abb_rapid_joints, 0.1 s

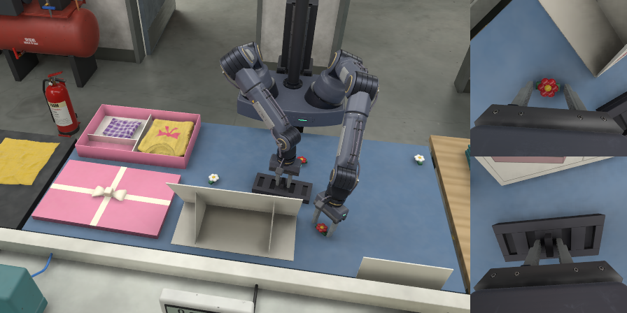R joints -11 66 18 83 -48 51 -117, 498 10 39, 0 0 -100, -11 -99 0, 31. L joints -2 70 -9 56 -3 44 -44, 668 163 20, 16 -16 -97, -70 -72 0, 63. Torso joints 557. Base. Camera 1611 9 1213, -72 -12 -69, -17 99 0
T_ROB_R: MoveAbsJ [-10.8,65.6,18.3,83.4,-47.9,51.1,-116.8], vmax, fine, tool0;
T_ROB_R: g_MoveTo 31.1;
T_ROB_L: MoveAbsJ [-2.2,69.9,-9.3,56.5,-2.8,44.3,-44.2], vmax, fine, tool0;
T_ROB_L: g_MoveTo 62.9;
Set_torso [556.6];
Set_base [0.0,0.0,0.0];

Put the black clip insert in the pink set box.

T_ROB_R: MoveAbsJ [-10.8,65.7,18.3,83.3,-47.8,51.1,-116.8], vmax, fine, tool0;
T_ROB_R: g_MoveTo 26.1;
T_ROB_L: MoveAbsJ [-2.2,69.9,-9.3,56.4,-2.8,44.4,-44.2], vmax, fine, tool0;
T_ROB_L: g_MoveTo 57.9;
Set_base [0.0,-0.1,0.0];
